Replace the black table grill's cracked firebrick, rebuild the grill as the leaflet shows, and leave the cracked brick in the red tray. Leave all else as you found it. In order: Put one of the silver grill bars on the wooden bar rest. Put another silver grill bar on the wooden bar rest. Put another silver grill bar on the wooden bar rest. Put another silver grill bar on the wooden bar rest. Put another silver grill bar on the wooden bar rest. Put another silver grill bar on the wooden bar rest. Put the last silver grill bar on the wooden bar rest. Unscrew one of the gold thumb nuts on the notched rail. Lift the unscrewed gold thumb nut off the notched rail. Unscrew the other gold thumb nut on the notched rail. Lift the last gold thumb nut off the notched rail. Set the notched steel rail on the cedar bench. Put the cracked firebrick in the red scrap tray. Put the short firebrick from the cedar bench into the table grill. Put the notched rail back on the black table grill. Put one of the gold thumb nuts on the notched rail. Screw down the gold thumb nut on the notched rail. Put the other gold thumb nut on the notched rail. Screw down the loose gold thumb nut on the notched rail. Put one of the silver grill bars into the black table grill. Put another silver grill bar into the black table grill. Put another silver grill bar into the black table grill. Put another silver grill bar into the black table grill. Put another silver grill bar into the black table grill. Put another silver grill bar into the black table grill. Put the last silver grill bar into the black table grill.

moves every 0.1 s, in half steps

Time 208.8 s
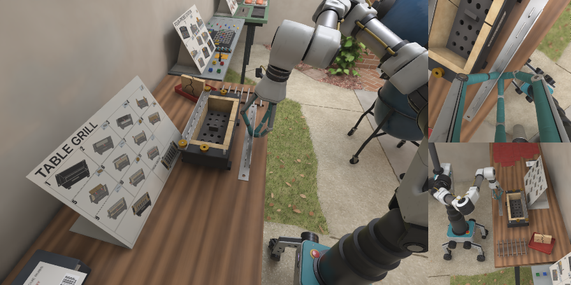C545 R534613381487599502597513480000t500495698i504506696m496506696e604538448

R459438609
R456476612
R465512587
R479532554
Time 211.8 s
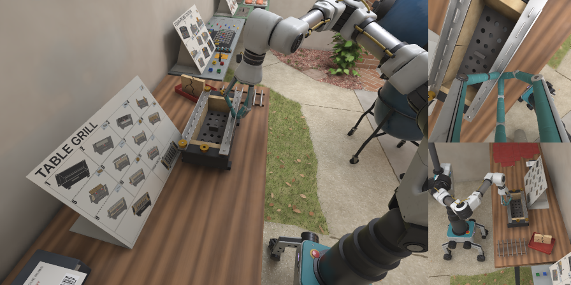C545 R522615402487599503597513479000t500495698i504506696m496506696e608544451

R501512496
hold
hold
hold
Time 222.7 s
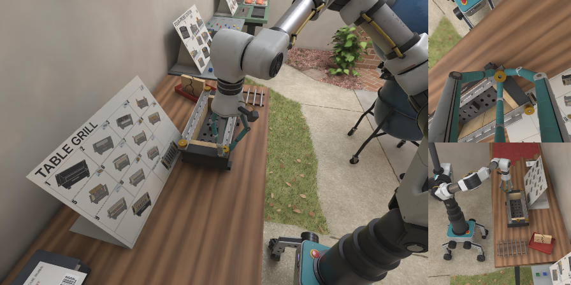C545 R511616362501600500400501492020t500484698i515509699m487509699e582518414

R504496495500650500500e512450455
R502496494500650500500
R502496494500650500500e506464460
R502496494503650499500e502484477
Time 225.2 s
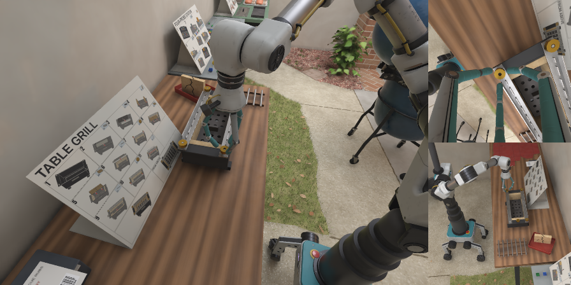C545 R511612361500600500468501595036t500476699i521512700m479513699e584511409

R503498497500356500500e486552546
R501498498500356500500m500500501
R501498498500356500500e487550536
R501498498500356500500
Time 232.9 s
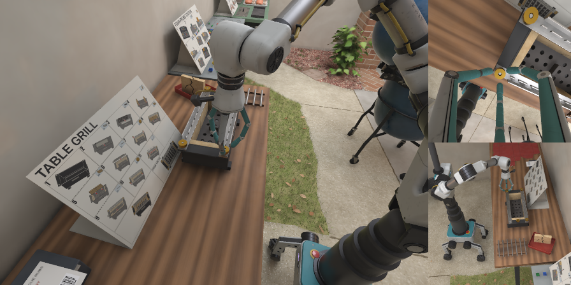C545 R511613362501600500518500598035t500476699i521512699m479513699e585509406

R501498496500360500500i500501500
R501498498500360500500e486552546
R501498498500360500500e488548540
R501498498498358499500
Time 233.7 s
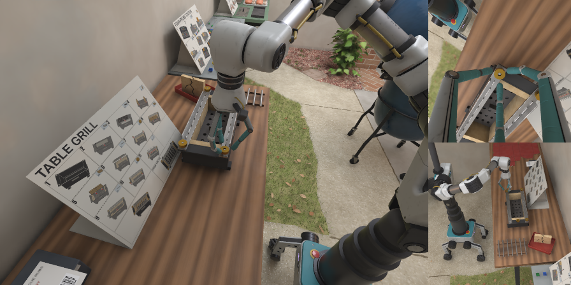C545 R511612362501600499400501509036t500476699i521512699m479513699e581525419

R501498496499360502500e491540520
R501498496500358500500
R501498496500358500500e487538512
R501498496500358500500
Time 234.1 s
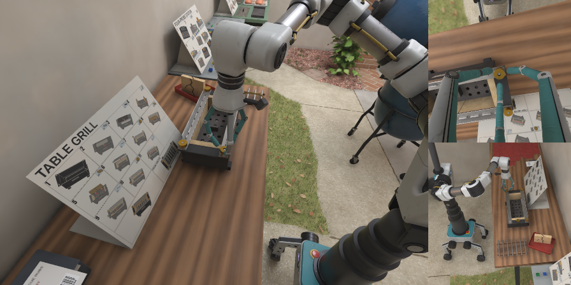C545 R511612361500600499426500433036t500476699i521512699m479513699e579531423

R503498499500360500500e492534512
R503498499500360500500
R501498498500360500500e490536509
R501498496500358500500
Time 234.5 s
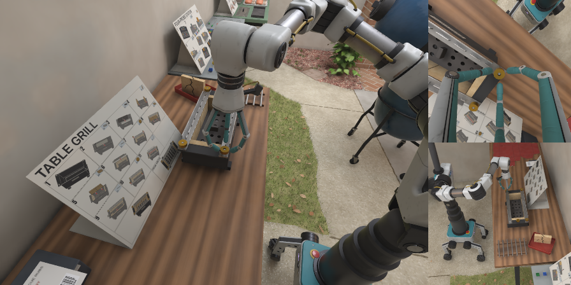C545 R511613362501600499488499401036t500476699i521512699m479513699e578537425

R501498496499358502500e491532507
R501498496499358502500
R501498498499358502500e494526506
R503498499500360500500
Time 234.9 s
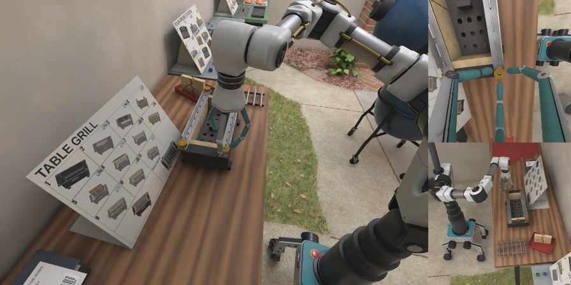C545 R511612362500600499573499432036t500476699i521512699m479513699e577542426

R501498496500360500500
R501500496500360500500e492530504
R501506496499358502500
R501512498499364502500e494530504
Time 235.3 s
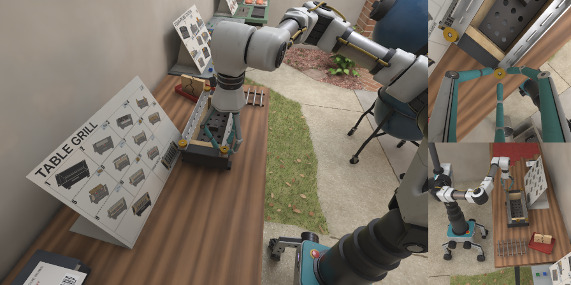C545 R511613361501600499600499497036t500476699i521512699m479513699e575547426

R503518497500396500500e499526508
R501520496500436500500
R501516496500468500500
hold
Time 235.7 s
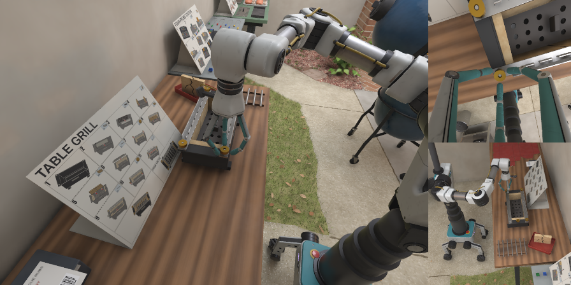C545 R511616361501600500585500553036t500476699i521512699m479513699e575551427

hold
hold
hold
R501498498500504500500t500505500i496498500m503497500
hold
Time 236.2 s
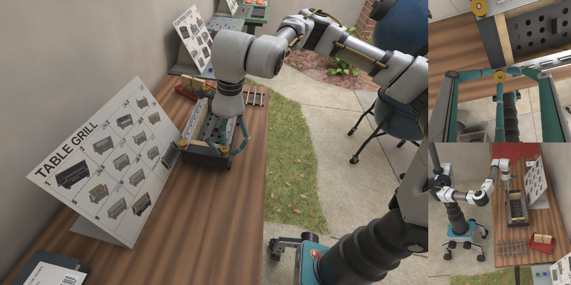C545 R511617361501600499584500554036t500476699i521512699m479513699e575551427

R501498496500508500500t500505500i496498500m503498500
R503498497500512500500t500505500i496497500m504498500
R503498497502520501500t500505500i496497500
R503498497502532501500t500499500i501500500m503498500
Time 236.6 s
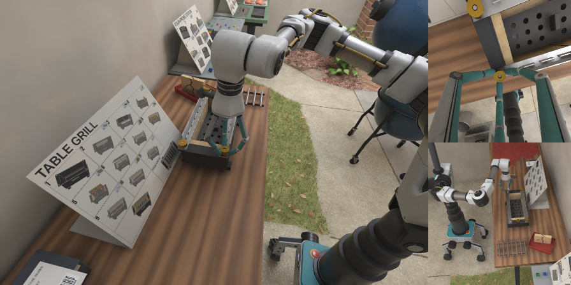C545 R511616361501600499588500548024t500482700i517510700m484509699e575551427

R501498496500566500500t500502499i498499499m501499500
R501498498500600500500t500513496i485492495m512492496e504482499
R501498498500626500500t500521493i475486490m522487491
R503496499503636499500t500518494i478488491m519489492
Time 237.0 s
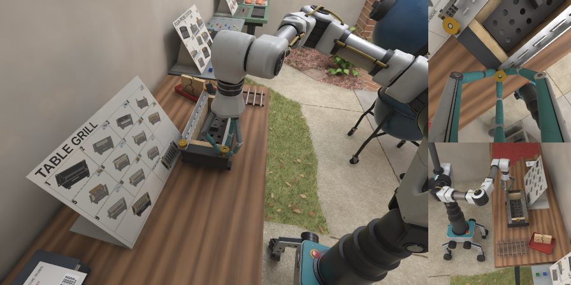C545 R511617361500600499600500501021t500484699i516509699m486508699e575548427

R503496499503640499500t500520493i476486490m522488491e503478499
R503496499500640500500t500522492i472484488m525487489
R505496498500640500500t500525490i469482485m528485486e507476498
R505498498500640500500t500527488i466480483m531483484
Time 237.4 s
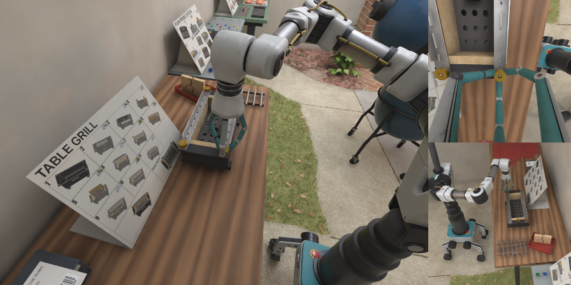C545 R510617361500600499569499427020t500484699i516508699m486507699e576545427

R505496498501640498500t500527489e506470494
R506496496501640498500m532484485
R506496496501640498500
R504496495500640500500e505472491
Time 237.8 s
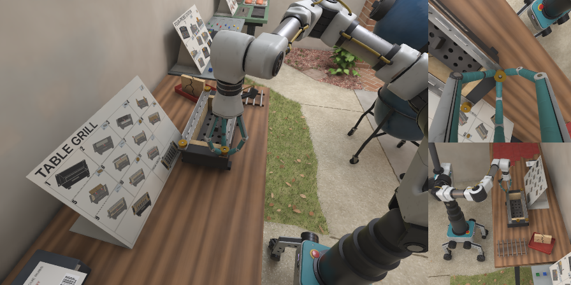C545 R510617362500600499494499400019t500485698i515509699m486507699e577540425

R504496495500640500500
R505496493502640501500i467478483m532485484e505468487
R505496493501640498500e507468487
R503496492501640498500e505466485
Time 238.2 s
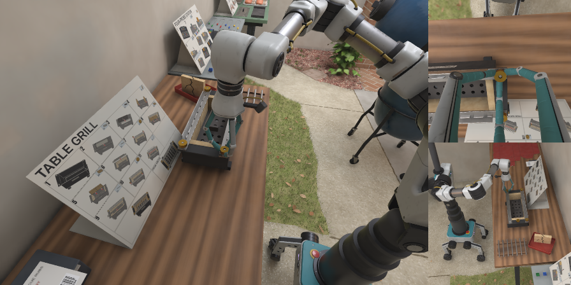C545 R511617362500600500423500437019t500485698i516509699m486507698e578534424

R503496492500638500500e505468485
R503496492500638500500e506466483
R503496492500640500500e507464481
R501496492500640500500
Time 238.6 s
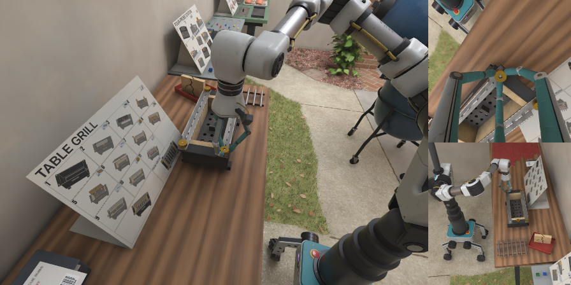C545 R511617362501600500401501513019t500485698i516508699m487508698e580528421

R501496492500640500500
R498496493502640501500e508464477
R498496493500640500500
R498496493502640501500e509458469
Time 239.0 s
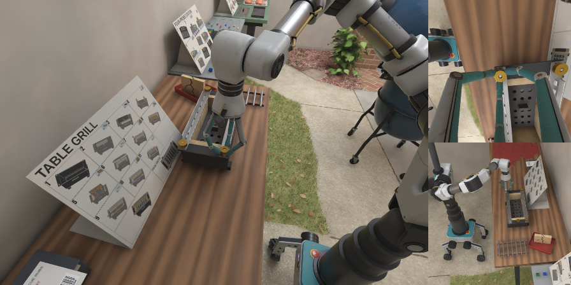C545 R511617362501600500442501581019t500485698i516508699m487508698e581522417

R498496495500640500500e510456465
R498496495500640500500
R497496497500640500500
R499496497502632501500e508458458
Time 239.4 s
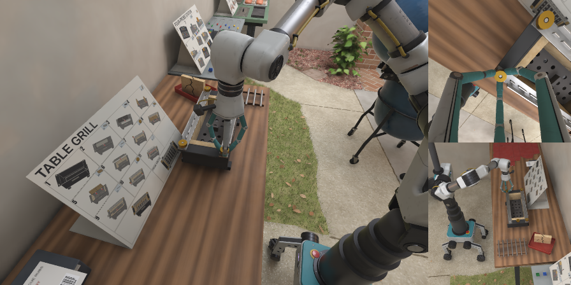C545 R511617361501600499520501598019t500485698i516508699m487508698e583514411

R499496497502594501500
R499494497502552501500
Rt500522492i469482486m527486488
Rt500518494i473484488m522488490
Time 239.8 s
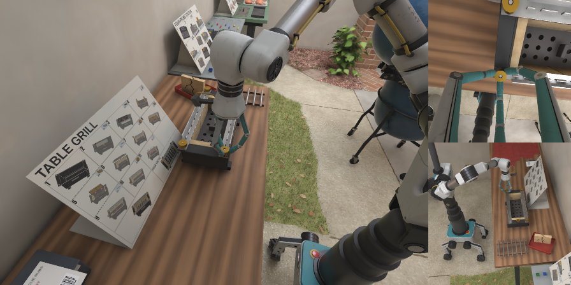C545 R511617361501600500557500582019t500485698i517508699m488508698e583510406

R500496500t500521493i470482486m526486488
Rt500524491i467480484m529484486
Rt500513496i482490493m515492494
R500496500500502500500t500500499i500500501m500501500e500496494
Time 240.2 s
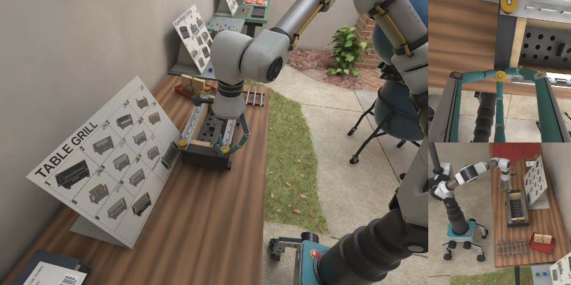C545 R511617361501600500558500581020t500484699i517508699m487508698e584510406

R500494500t500499500i501501500m499501500e503492491
R500492500t500499500i501501500m499501500
R501488498500496500500t500499500i502501500m499501500
R501480498500492500500t500498500i502501500m499501500
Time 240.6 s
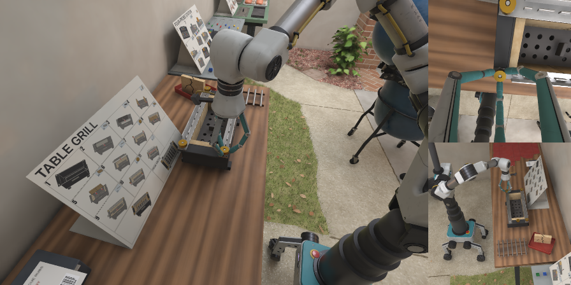C545 R511616362501600500559500581026t500481699i518509700m484510699e584508405

R501478498500464500500t500495500i503502500m495503500
R501478496500422500500t500495500i502502500m494503500e497522531
R501486496500386500500m496502501e492538542
R501492496500366500500i501501500e488546545
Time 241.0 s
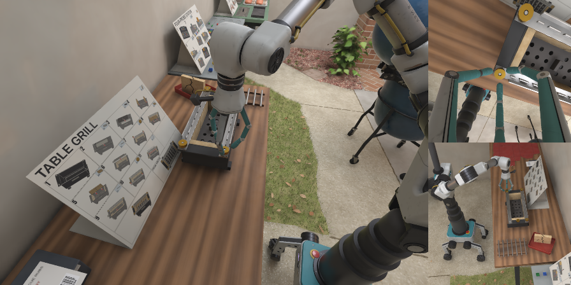C545 R511613362500600500535500594035t500476699i521511700m479513699e584511409

R501496498500360500500t500499501e488550545
R501496498500358500500i500501500
R501498498498358499500e488550538
R501498496498358499500
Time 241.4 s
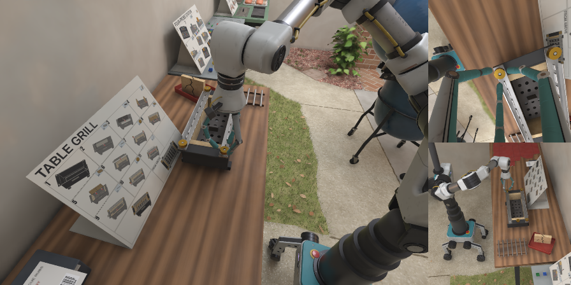C545 R511613361500600500456500590037t500475700i522512700m478513700e582519416

R501498496498358499500e489546530
R501498496499358502500
R503498499499358502500e489542524
R501498498500356500500
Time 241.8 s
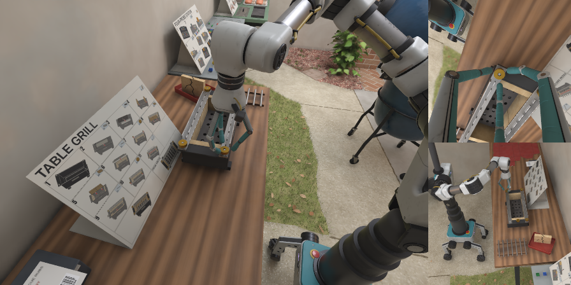C545 R511613361500600499404500528037t500475700i521513700m478513700e580526420

R501498498500356500500e490540518
R501498496500358500500
R501498496500358500500e491536514
R503498497500358500500
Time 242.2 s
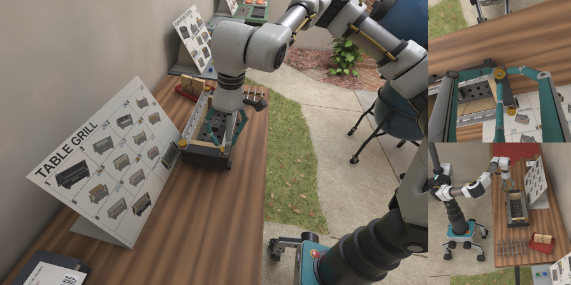C545 R511613361500600499421500438037t500475700i521513700m478513700e579533423

R501498496500356500500e492536512
R501500496500356500500
R501498498500358500500e494534511
R501498498500358500500
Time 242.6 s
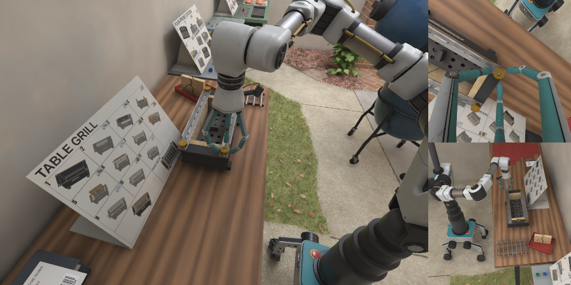C545 R511613361501600500493500400037t500475700i521513700m478513700e577539425

R501498498500358500500e495532509
R501498496499356502500
R503498497500356500500e497528508
R503498497500358500500
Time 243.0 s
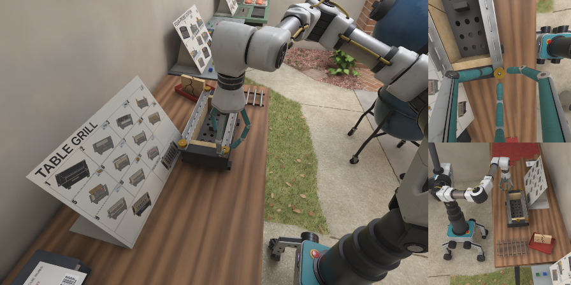C545 R511613361500600499562499422037t500475700i521513700m478513700e576544426

R501498496500358500500e496522505
R501500496500358500500
R501502498499356502500
R501508498499356502500e494530504
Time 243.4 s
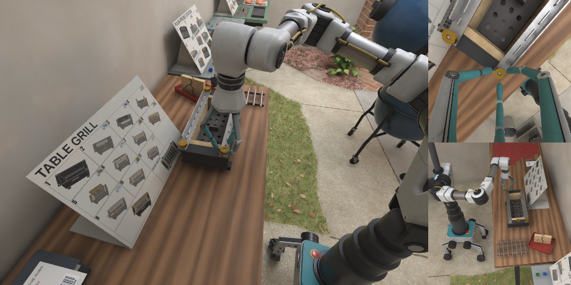C545 R511613362501600500600499493037t500475700i521513700m478513700e575548427

R501514498500378500500
R501520498500416500500
R501518496500454500500
R503512497500480500500
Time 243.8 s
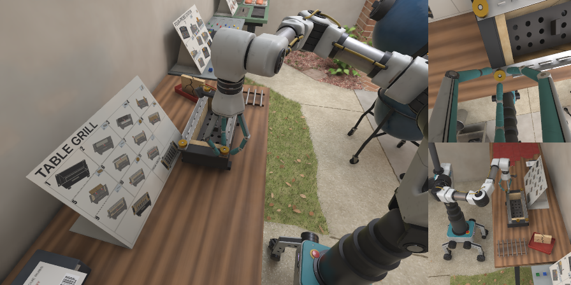C545 R511616362501600500582500557037t500475700i521513700m478513700e574552427

hold
hold
hold
R501498496500502500500t500504500i497498500m503498500
R501498496500504500500t500506500i495497500m505497500
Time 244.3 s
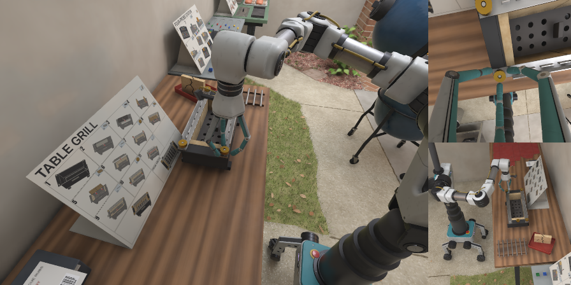C545 R511617362501600500580500560035t500476700i521512700m479512700e574553427

R501498496500508500500t500506500i495497500m505497500
R501496498500510500500t500506500i495497500m505497500
R501496498500518500500t500506500i499499500m505497500
R501498496500532500500t500501499m505497499
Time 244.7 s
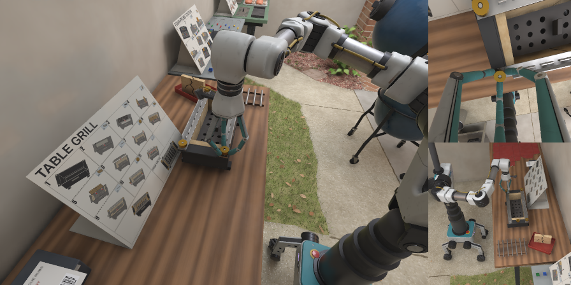C545 R511617361501600499584500555024t500482700i517510700m485509700e574553427

R503498497502568501500t500507497i490495496m508495496e504490501
R503498499502602501500t500517494i477488491m519487491
R501498498502626501500t500521492i472486488m523484489e504482499
R501496498500636500500i474487489
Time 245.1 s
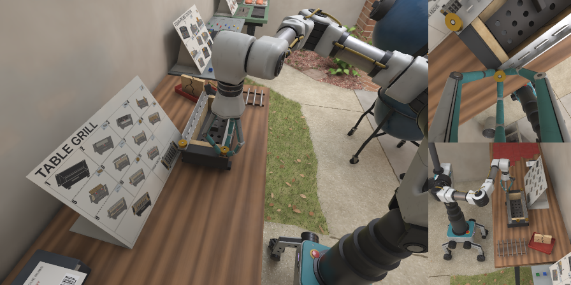C545 R511617361500600500600500508021t500483699i516509699m487509699e575551427

R501496498500638500500i475486490e505476498
R503496497500640500500t500520493
R503496497500640500500m523483489e505472498
R503496497500640500500
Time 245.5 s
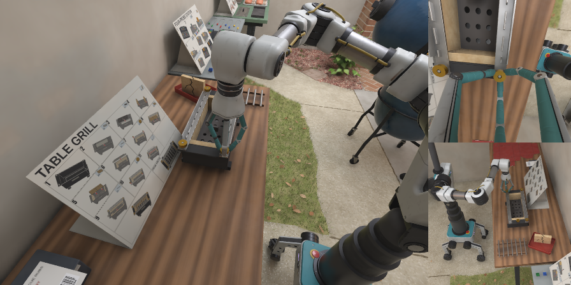C545 R511617362500600499574500433020t500484699i515509699m487509699e576547427

R503496497501640498500t500521493i474485489m524482489
R503496497501640498500t500520493i476486489m522483489e506476496
R503496497501640498500
R503496497502640501500t500521493i475485489m524482489e505468491
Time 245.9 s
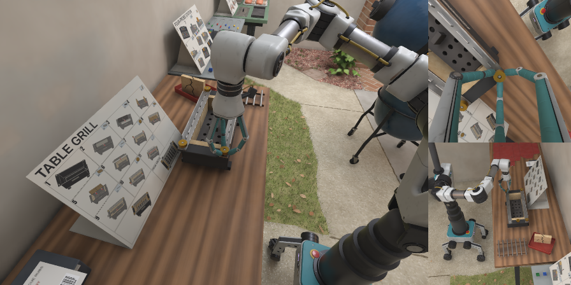C545 R511617362501600499501499400020t500483699i515509699m486509699e577542426

R503496497502640501500t500524491i472483487m528481486
R503496497500640500500t500527490i469480485m531479484
R503496497500640500500t500528489i467480484m533478483e505472491
R501496496500640500500
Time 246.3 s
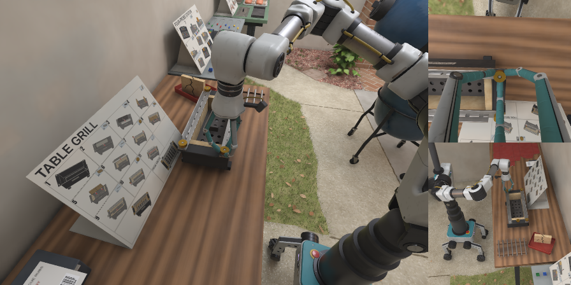C545 R511617362500600499428500431020t500484699i514509699m487509699e578538425

R502496494500640500500i467479484m532477483e503466484
R502496494500640500500
R501496496500640500500e505468485
R501496496500640500500
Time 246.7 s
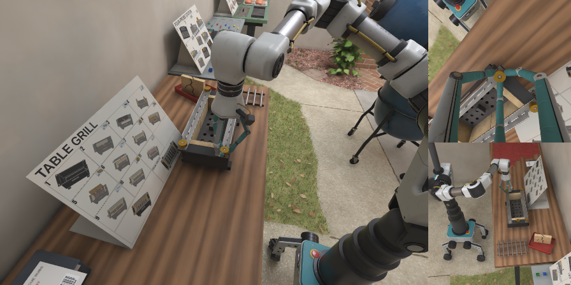C545 R511617362500600500400500495020t500484699i514509699m487509699e579532422

R501496496500640500500e507464481
R501496496500640500500
R501496496500640500500
R502496494500640500500e508462477
